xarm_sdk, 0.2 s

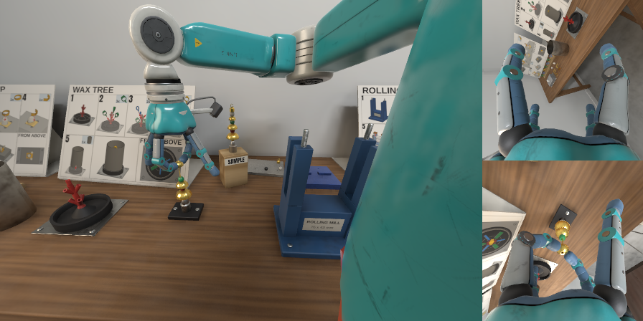R 419 -239 124, 0 1 -100, -34 94 1, 13, tips 0 -13 110, 81 0 120, 0 13 110, -75 0 122. L 387 241 323, 62 -54 -57, -78 -49 -38, 126, tips 0 73 123, 73 0 123, 0 -73 123, -73 0 123. Base. Head -53 26. Camera 132 -73 287, 55 -71 -44, -79 -61 0
right.set_servo_cartesian([419.2, -239.4, 123.7, 179.5, 0.0, -160.1])
right.set_gripper_position(86)
right.move_thumb(0.0, -13.2, 110.4)
right.move_index(80.8, 0.0, 120.1)
right.move_middle(0.0, 12.9, 110.4)
right.move_ring(-75.1, 0.0, 121.7)
left.set_servo_cartesian([387.2, 241.1, 322.9, -146.5, -46.6, -83.4])
left.set_gripper_position(850)
left.move_thumb(0.0, 72.7, 123.1)
left.move_index(72.8, 0.0, 123.1)
left.move_middle(0.0, -72.8, 123.1)
left.move_ring(-72.8, 0.0, 123.1)
base.move(0.0, 0.0, 0.0)
head.move(-52.6, 26.0)

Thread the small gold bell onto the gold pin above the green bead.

right.set_servo_cartesian([419.0, -240.0, 119.4, 179.5, 0.0, -160.2])
right.set_gripper_position(0)
right.move_thumb(0.0, -9.1, 107.9)
right.move_index(84.7, 0.0, 117.4)
right.move_middle(0.0, 5.6, 105.9)
right.move_ring(-75.2, 0.0, 121.6)
